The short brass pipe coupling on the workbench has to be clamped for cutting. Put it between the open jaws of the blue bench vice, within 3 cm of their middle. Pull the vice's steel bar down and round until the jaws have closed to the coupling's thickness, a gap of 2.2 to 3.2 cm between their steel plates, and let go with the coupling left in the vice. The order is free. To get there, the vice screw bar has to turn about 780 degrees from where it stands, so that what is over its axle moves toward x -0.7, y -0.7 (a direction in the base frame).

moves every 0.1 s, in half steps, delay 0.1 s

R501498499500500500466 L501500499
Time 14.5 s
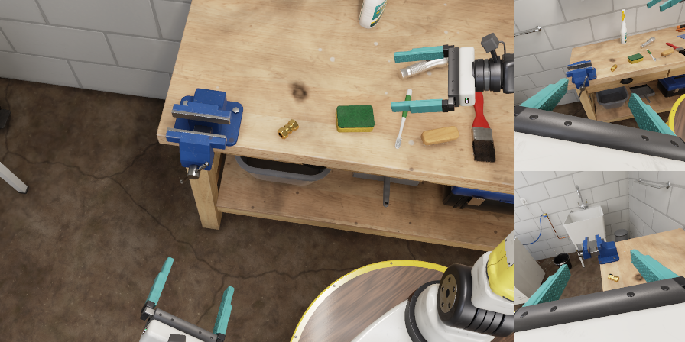C566 R572734408407535515516499599110e623665323 L476740309519540590587536466110e535663245

R489514498499504499500
R470540497497510494500
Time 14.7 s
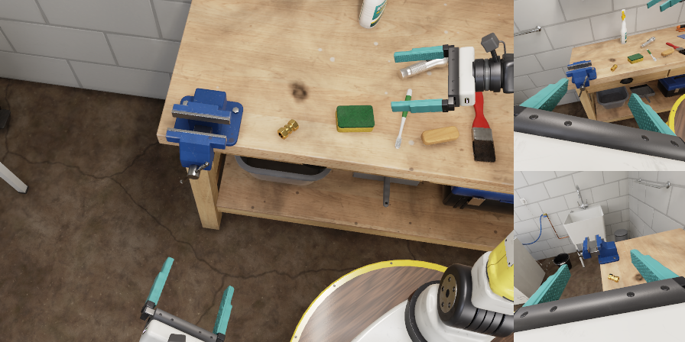C566 R570737408408536517518500598110e623665323 L476741310519540590587536466110e535663245

R449564499494518489500
R432578499491526483500
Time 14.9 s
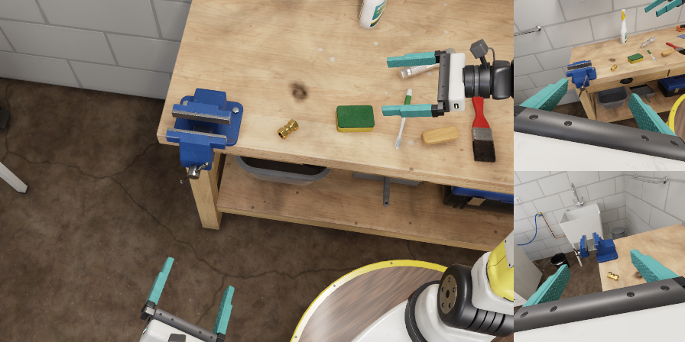C566 R566742408410539520523501597094e622665323 L476741310519540590587536466110e535663245

R425586501488534478500 L500498497
R425588501487538476500
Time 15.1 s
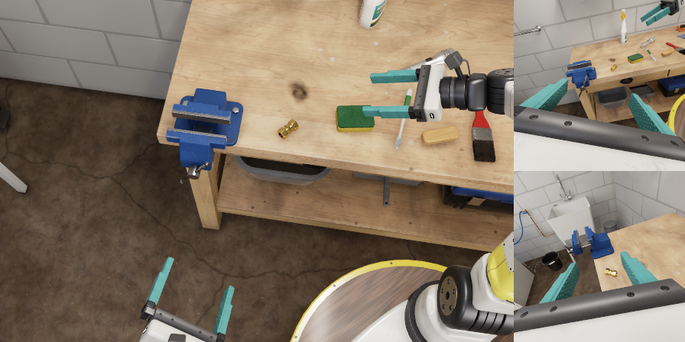C566 R557752409416547529534503594076e620664321 L476741310519540590587536466110e535663245

R426590502488538475500
R428590506488540475500
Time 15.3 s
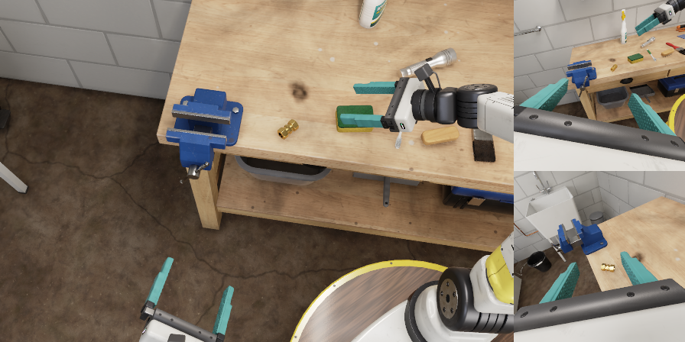C566 R549762409426555538547504588076e619664322 L476741309519540590587536466110e535663245

R441580505489534479500
R460562501491524483500
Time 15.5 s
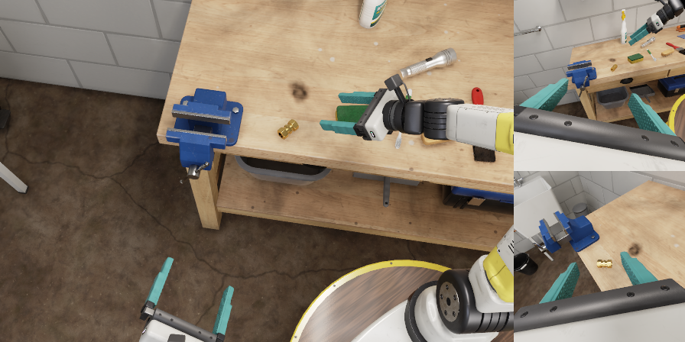C566 R542771410436562544559503581076e616665326 L476741310519540590587536466110e535663245

R472548504493518487500
R472542504494516492500e460508534
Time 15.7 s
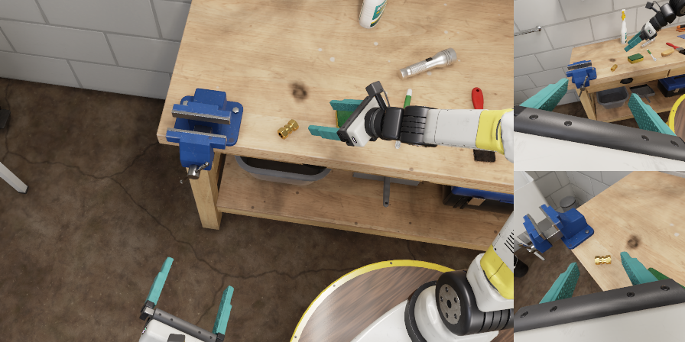C566 R539776411442567546564503577076e614666330 L476741309519540590587536466110e535663245

R473546505495516490500e441508530
R472556509495516490500e423512532
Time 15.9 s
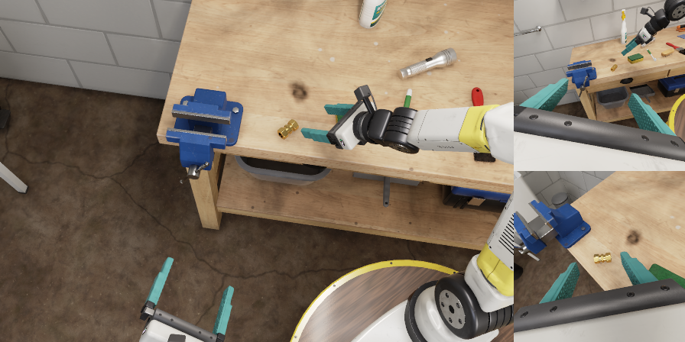C566 R535783411448571549570502572076e608667334 L476741309519540590587536466110e535663245

R472564512495516490500
R475564515497514492500
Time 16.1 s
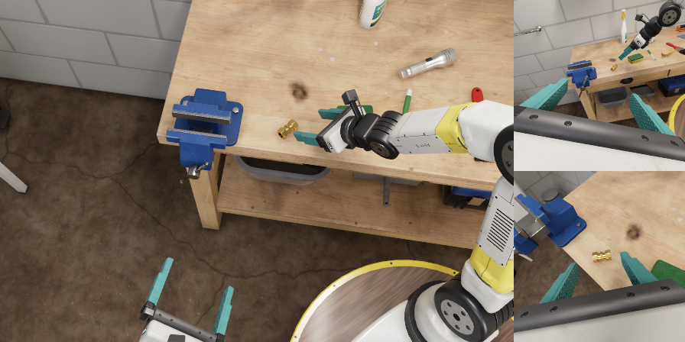C566 R532789412452573549573501569076e598669337 L476741309519540590587536466110e535663245

R481556515497510494500e412526524
R489540509e437520515
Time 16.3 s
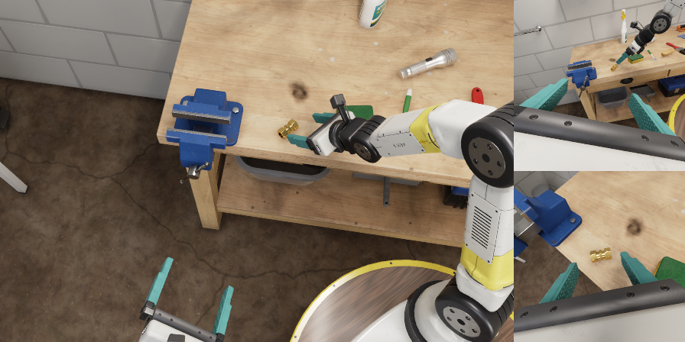C566 R529797415456575550576500566076e589672340 L476741309519540590587536466110e535663245

R496516504
hold
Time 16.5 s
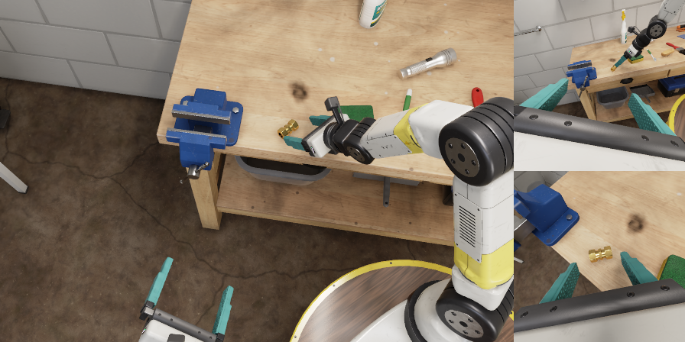C566 R529798415457575550576500565076e585673341 L476741309519540590587536466110e535663245

hold
hold
hold
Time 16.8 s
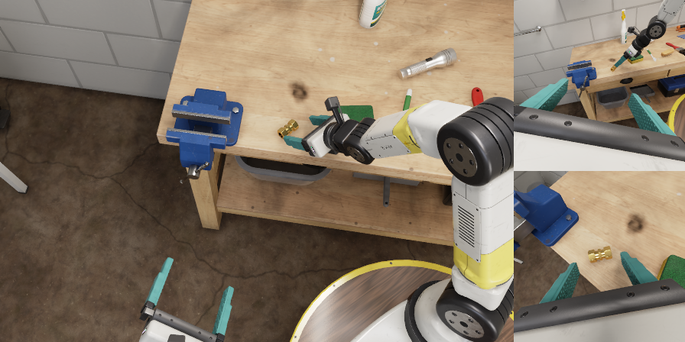C566 R529798415456575550576500565076e585673341 L476741309519540590587536466110e535663245

hold
R503496497
hold
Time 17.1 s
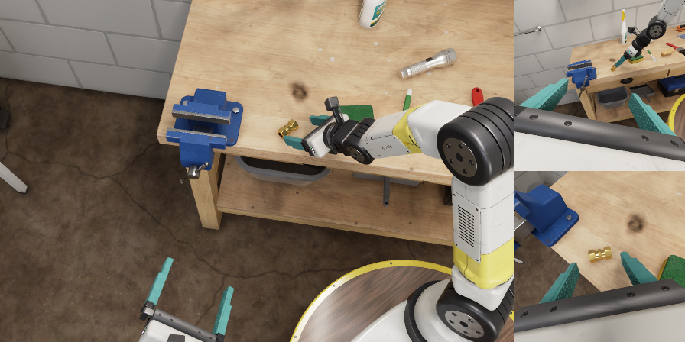C566 R529798415456575550576500565076e585673341 L476741309519540590587536466110e535663245

hold
R500504500
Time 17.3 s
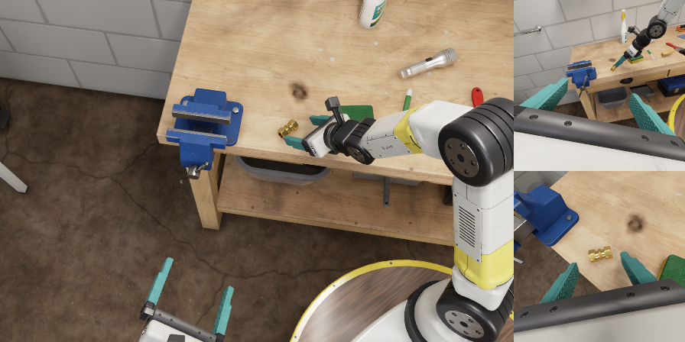C566 R529797415456575550576500565076e585673341 L476741309519540590587536466110e535663245

R492524512e468518519
R484544523e441532530
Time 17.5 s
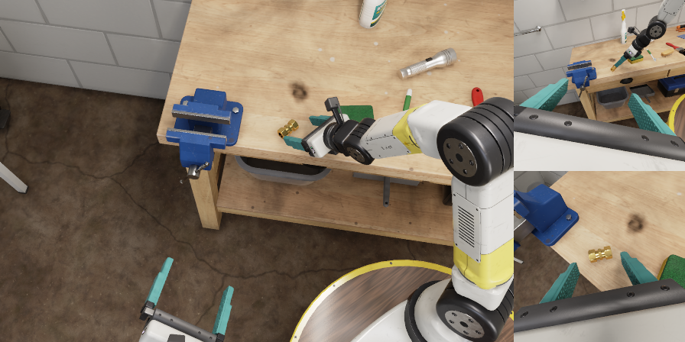C566 R528800416456575550576500565076e583674342 L476740309519540590587536466110e535663245

R478550529e430540530
R478544526e434540523
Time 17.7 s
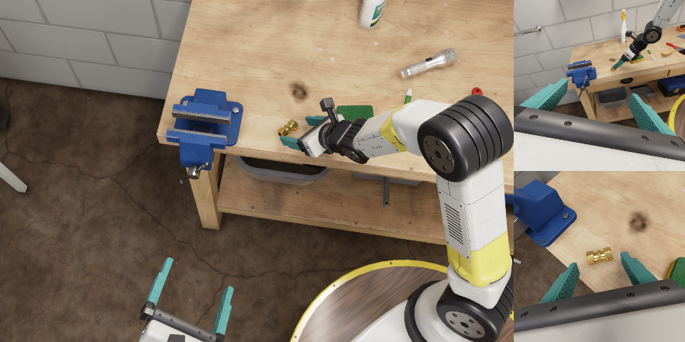C566 R526806419457575550576500565076e575678346 L476741310519540590587536466110e535663245

R481532520e445534514
R488522516e458526510
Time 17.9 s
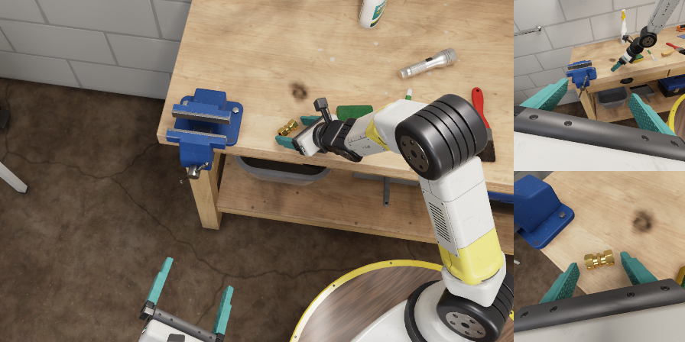C566 R523810422456575550576500565076e569682347 L476741309519540590587536466110e535663245

R495512509e476516505
Re490506502
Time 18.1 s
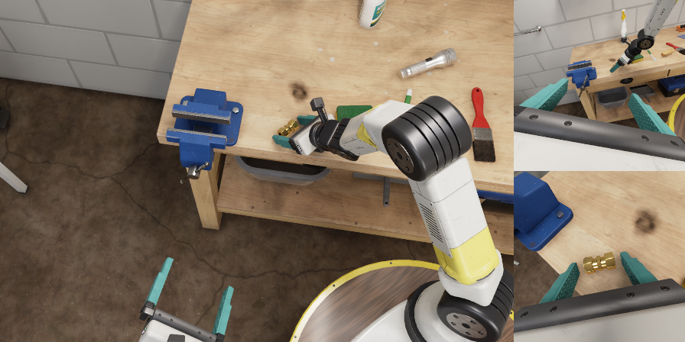C566 R522811423457575550576500565076e567684348 L476741309519540590587536466110e535663245

hold
R503498497500498500460
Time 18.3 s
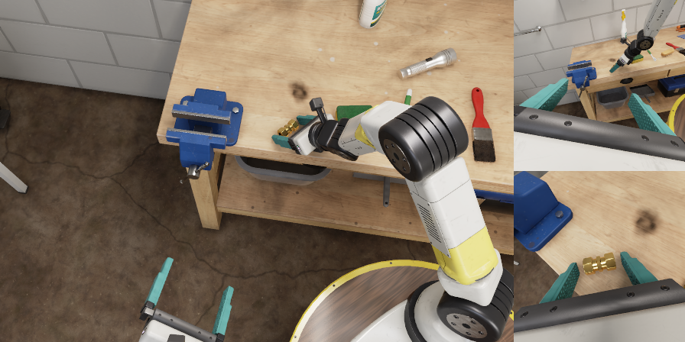C566 R522811423457575550576500565076e566684348 L476741309519540590587536466110e535663245

R501498499500498500460
R503498500500500500460
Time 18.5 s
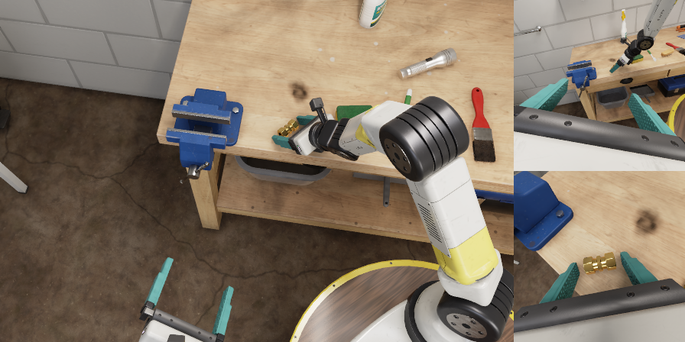C566 R522811423456575550575500566076e567684348 L476741309519540590587536466110e535663245

hold
R501498499501500501460
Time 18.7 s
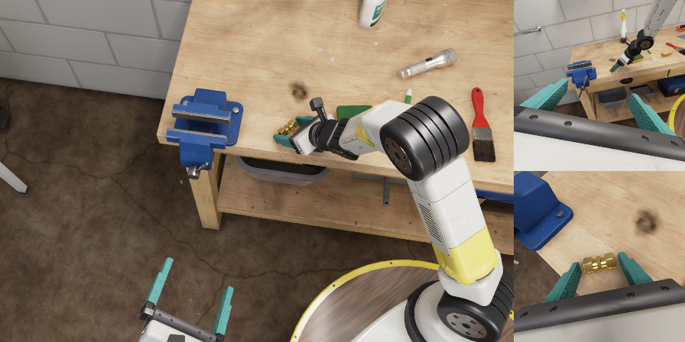C566 R523811423456575550575500566052e567684348 L476741309519540590587536466110e535663245

R501498499501500501460
R501498499500500500490
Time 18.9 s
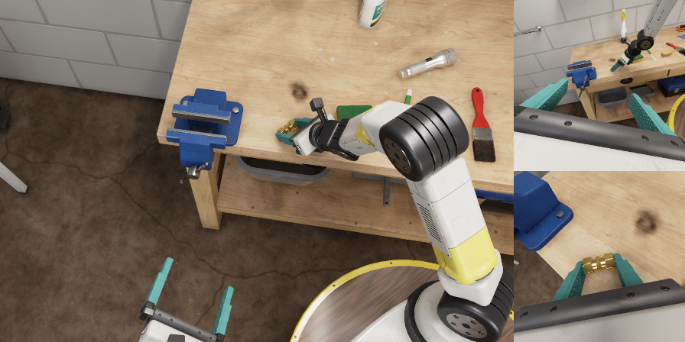C566 R522811423456574550575500566051e566684348 L476741309519540590587536466110e535663245

R501498499500500500490
R501498499500500500490
hold
hold
R503498500
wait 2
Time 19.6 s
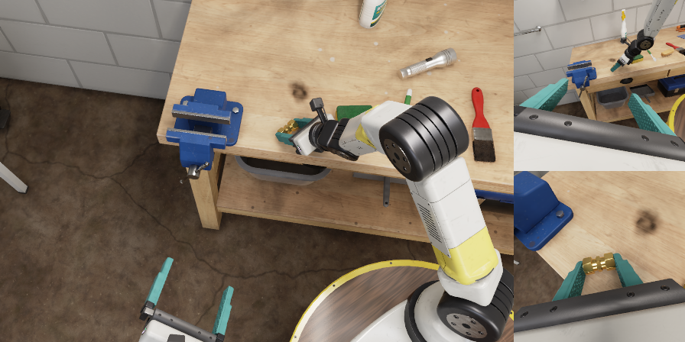C566 R522811423456575550575500566051e567684348 L476741309519540590587536466110e535663245

hold
R500466500500512500500e493484466 L494512527499498499460
R497430500500522500500e488468428 L483528558496494496460
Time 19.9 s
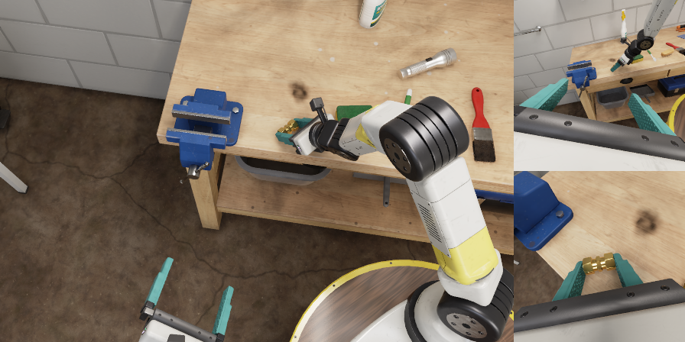C566 R523811423457575551576500565051e566682345 L476741310519540590587536466110e534663246

R481404496499532499500e482464403 L476542581494490492460
R467394497494540497500e487468403 L473548596493486490500
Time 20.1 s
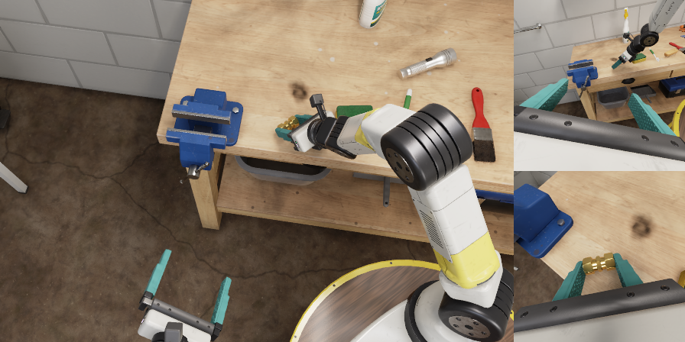C566 R522802423462575554582500557051e565678335 L473745318518541589588533467110e529663247

R450402492486544495500e514474450 L472552600490482488500
R437412491477544492500e536488512 L472554600488478486460
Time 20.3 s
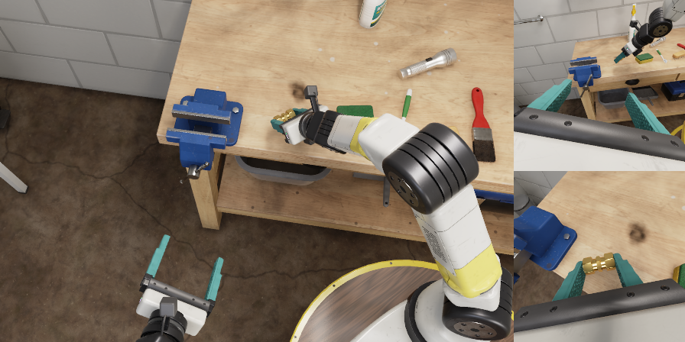C566 R517790422472577557590501544051e567675328 L470750329515543589591528471077e523664249

R420426485464542491500e520510555 L475556603487476485460
R407438479457540493500e490536578 L478558603485476483460
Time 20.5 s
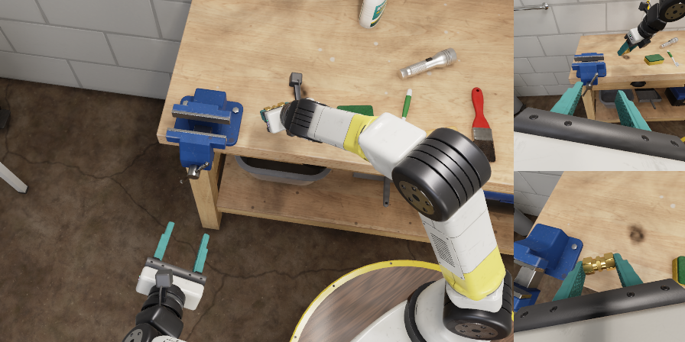C566 R509782421483583553596501528051e569675333 L467757340511547588595522477039e516666252

R399456473453536497500e463560592 L479558598485476483470
R394470472452532501500e448582596 L481558593485476483500
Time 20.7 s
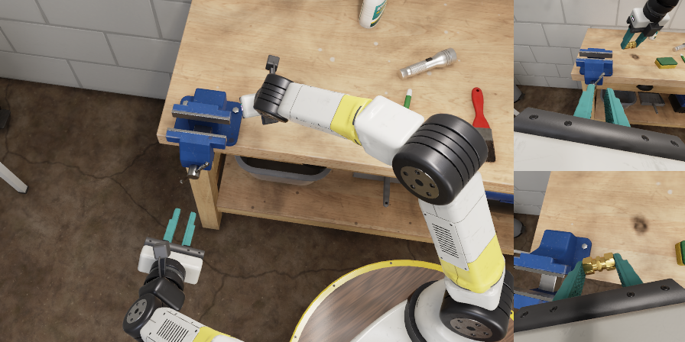C566 R498776419492592540599502513051e566681343 L464763351507551586598514484000e510668257

R399486473455530504500e439600594 L486556588487476485500
R405498476461526507500e433614583 L490554581490480488500
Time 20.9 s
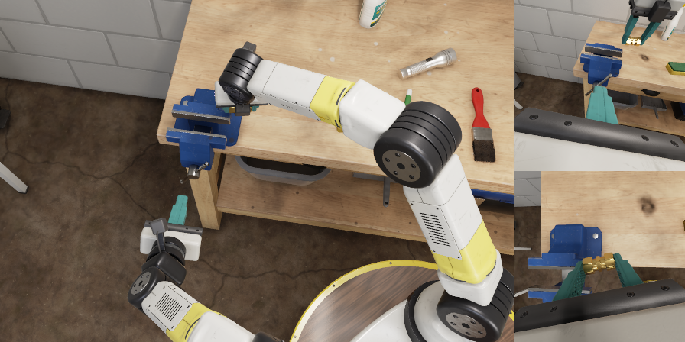C566 R487773416496597523600504501051e559691352 L462770361503555583599507491000e504671262

R416506481469520507500e433616566 L495548569493484490500
R429510485476516505500e433616547 L497542558494490495500
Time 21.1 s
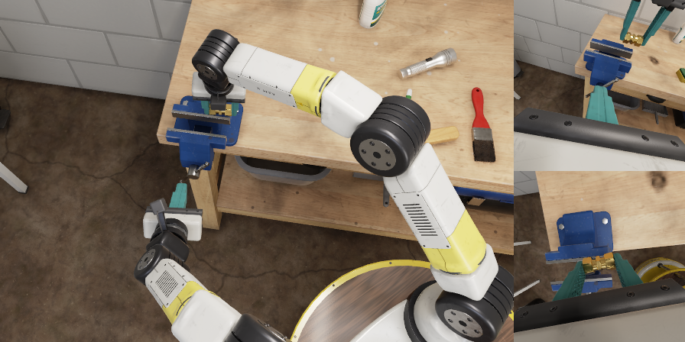C566 R476773413495599510599506491051e552703359 L461776370501558582600502498000e499674267

R453510489485510505500e447592527 L500528541497494497500
R481508493
